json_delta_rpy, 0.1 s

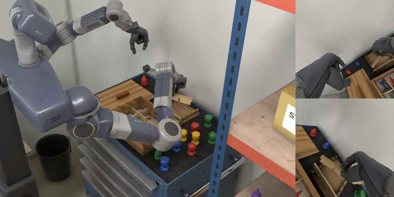R 638 -64 125, 9 3 -100, 92 39 9, 0, tips 15 40 124, 23 54 125, 6 54 125, -10 42 57, -22 40 52. L 579 106 297, 0 0 -100, -100 0 0, 24, tips 15 -20 124, 15 -74 125, 6 -43 74, -10 -40 66, -22 -39 60. Base. Camera -350 -1043 1090, 53 62 -58, 76 -65 0

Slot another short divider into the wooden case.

{"right": {"position": {"x": -10.8, "y": 0.2, "z": 3.1}, "rotation": {"roll": 0.2, "pitch": 0.1, "yaw": 4.1}}}
